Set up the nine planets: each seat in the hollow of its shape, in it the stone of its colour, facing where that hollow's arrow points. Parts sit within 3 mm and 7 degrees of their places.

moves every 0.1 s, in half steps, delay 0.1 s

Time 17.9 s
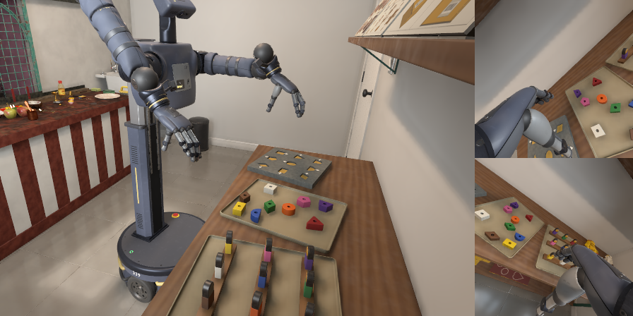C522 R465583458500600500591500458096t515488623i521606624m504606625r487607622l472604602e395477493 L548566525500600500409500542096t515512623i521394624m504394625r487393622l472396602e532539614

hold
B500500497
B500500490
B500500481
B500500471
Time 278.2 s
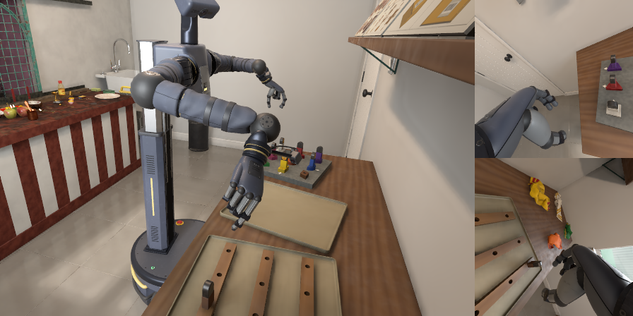C522 R505598398456590496508500400032t515514624i515579626m506544574r490540566l479539559e448537446 L558588651500600500402500478051t515487624i524421625m506420625r490460566l479461560e495545717

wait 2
R501500502
R505498504502498499500
R512496506502494499500
R520494510502492499500
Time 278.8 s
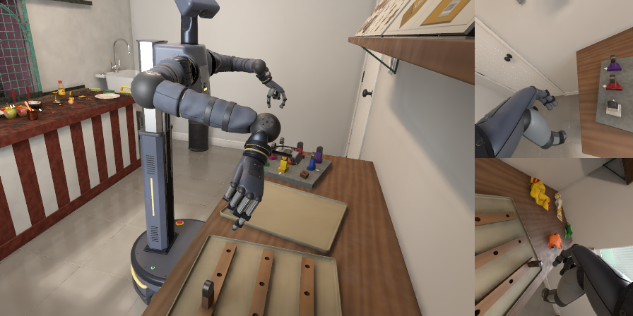C522 R506598399456590496509500400032t515514624i515579626m506544574r490540566l479539559e448537446 L558588651500600500402500478051t515487624i524421625m506420625r490460566l479461560e495545717

R526494516503490500500
R531494519504486499500
R536492526504484499500
R541492530506482501500e514504500
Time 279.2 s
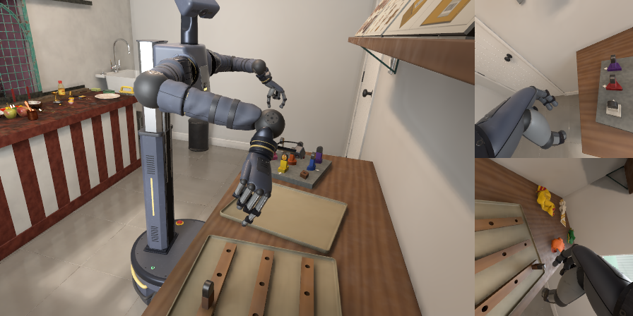C522 R511597402457590495517503402032t515514624i515579626m506544574r490540566l479539559e450537446 L558588651500600500402500478051t515487624i524421625m506420625r490460566l479461560e495545717

R546492533507480500500e518510502 Le498506501
R550492538507478500500e517508500
R551494544507474500500e520510500 Le498502501
R553494550509472499500e521514502 Le498502501
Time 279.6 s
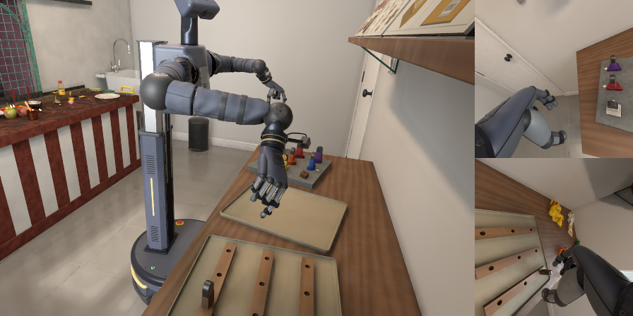C522 R523594410458590492535508406032t515514624i515579626m506544574r490540566l479539559e455539446 L558588651500600500402500478051t515487624i524421625m506420625r490460566l479461560e495546717

R554496555512472499500e521514505
R554498558512470499500e522518504
R551498562510468497500e521524505
R549498565512468496500e518526504
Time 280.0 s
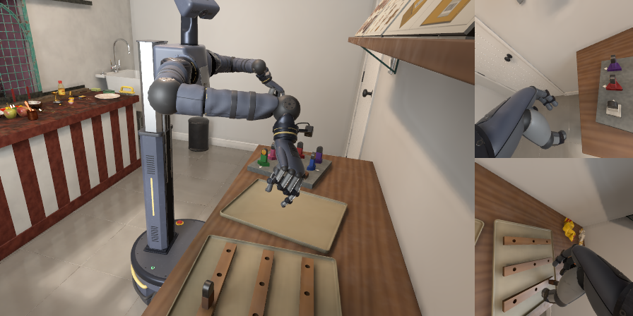C522 R535594423461591490555514418032t515514624i515579626m506544574r490540566l479539559e460543447 L558588651500600500402500478051t515487624i524421625m506420625r490460566l479461560e495546717

R545500566515468497500e519530506
R541500567515468497500e516530506
R537500565514468495500e515534507
R531498561513470493500e510538507
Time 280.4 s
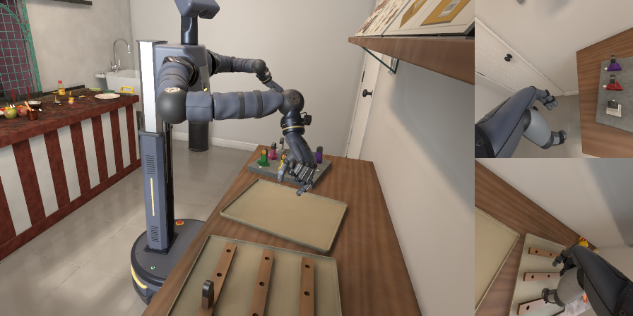C522 R544594436465593490572520433032t515514624i515579626m506544574r490540566l479539559e463548448 L558588651500600500402500478051t515487624i524421625m506420625r490460566l479461560e495546717

R525500559514470492500e506540508
R518500553514472492500e503546510
R513498545513474491500e498546511
R507498537513476491500e493544510
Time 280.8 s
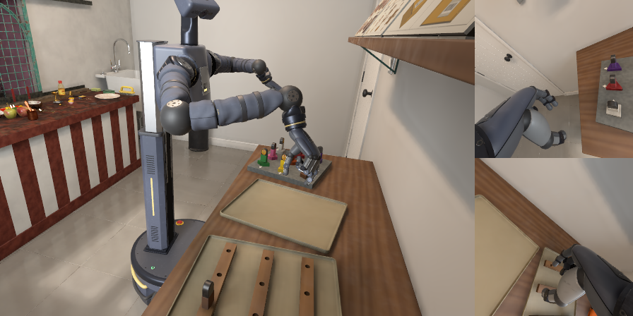C522 R550594449472596492586521454032t515514624i515579626m506544574r490540566l479539559e465557450 L558588651500600500402500478051t515487624i524421625m506420625r490460566l479461560e495546717

R501498532513478491500e488544511
R496498522510482490500e485546513
R490498514509484489500e483544514
R486498508509486489500e478542514
